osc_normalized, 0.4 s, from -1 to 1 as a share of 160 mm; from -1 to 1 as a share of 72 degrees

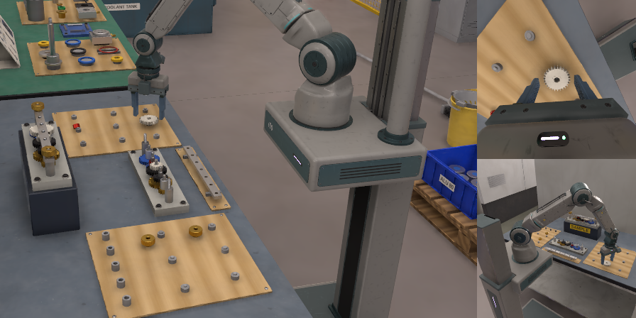R 441 -389 37, 0 -1 -100, -88 48 0, 70. Base. Camera 768 1485 870, -28 -84 -46, -96 29 5

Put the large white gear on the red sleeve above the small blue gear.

[-0.003, 0.001, -0.077, 0.000, 0.000, -0.042, -0.28, 0.000, 0.000, 0.000]
